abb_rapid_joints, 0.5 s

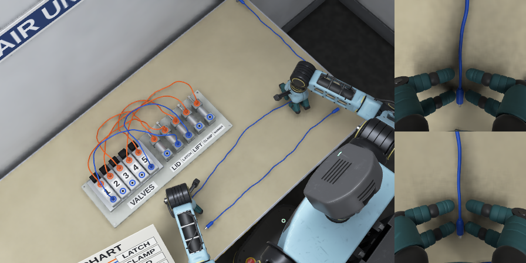R joints -9 40 -1 106 40 -92 34, 373 -370 -2, 1 2 -100, 92 -40 0, 13, tips 19 -15 109, 19 15 109, -19 14 109, -19 -15 109. L joints 14 24 -30 100 29 -99 36, 421 183 -3, 0 -2 -100, -100 -7 0, 13, tips 19 14 109, 19 -15 109, -19 -14 109, -19 15 110. Torso joints 809. Base. Camera 130 343 1703, 24 -22 -94, -76 -64 -4
T_ROB_R: MoveAbsJ [-8.8,39.8,-0.5,105.8,40.3,-92.4,34.1], vmax, fine, tool0;
T_ROB_R: g_MoveTo 13.2;
T_ROB_R: Set_thumb [18.6,-14.7,109.1];
T_ROB_R: Set_index [18.6,14.7,109.1];
T_ROB_R: Set_middle [-18.6,14.3,108.9];
T_ROB_R: Set_ring [-18.6,-14.9,108.6];
T_ROB_L: MoveAbsJ [13.7,24.3,-30.0,100.0,28.8,-98.7,36.0], vmax, fine, tool0;
T_ROB_L: g_MoveTo 13.0;
T_ROB_L: Set_thumb [18.6,14.5,108.9];
T_ROB_L: Set_index [18.6,-14.7,109.3];
T_ROB_L: Set_middle [-18.6,-14.2,108.8];
T_ROB_L: Set_ring [-18.6,14.9,109.5];
Set_torso [809.0];
Set_base [0.0,0.0,0.0];

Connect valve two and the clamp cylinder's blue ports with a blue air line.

T_ROB_R: MoveAbsJ [-7.4,39.2,-1.9,103.0,39.5,-90.8,33.2], vmax, fine, tool0;
T_ROB_R: Set_thumb [18.6,-14.7,109.2];
T_ROB_R: Set_middle [-18.6,14.3,109.0];
T_ROB_R: Set_ring [-18.6,-15.6,109.0];
T_ROB_L: MoveAbsJ [12.9,24.1,-30.4,98.9,28.3,-97.0,35.9], vmax, fine, tool0;
T_ROB_L: Set_index [18.6,-14.5,109.1];
T_ROB_L: Set_middle [-18.6,-14.1,108.8];
T_ROB_L: Set_ring [-18.6,15.0,109.5];
Set_base [0.0,0.1,0.0];
